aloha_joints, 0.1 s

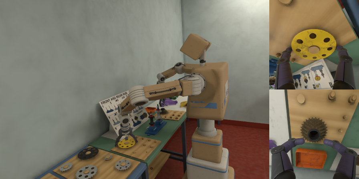R joints 101 27 -126 68 -63 20 38, 483 -329 883, 0 0 -100, -8 100 0, 48, tips 0 -33 130, 0 32 130. L joints 92 46 -125 82 -36 8 -7, 482 334 824, 24 -25 -94, 73 68 0, 126, tips 0 75 146, 0 -74 147. Torso joints 518. Base. Camera -199 1174 1426, 54 -81 -20, -84 -53 -11
[1.606, 0.797, -2.174, 1.424, -0.633, 0.143, -0.130, 1.00, 0.000, 0.075, 0.146, 0.000, -0.074, 0.147, 1.760, 0.467, -2.201, 1.180, -1.101, 0.346, 0.666, 0.38, 0.000, -0.033, 0.130, 0.000, 0.032, 0.130, 0.518, 0.000, 0.000, 0.000]

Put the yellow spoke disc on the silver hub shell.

[1.605, 0.799, -2.174, 1.426, -0.632, 0.141, -0.131, 0.98, 0.000, 0.070, 0.146, 0.000, -0.069, 0.147, 1.760, 0.467, -2.201, 1.180, -1.101, 0.346, 0.666, 0.38, 0.000, -0.032, 0.131, 0.000, 0.032, 0.130, 0.518, 0.000, 0.000, 0.000]
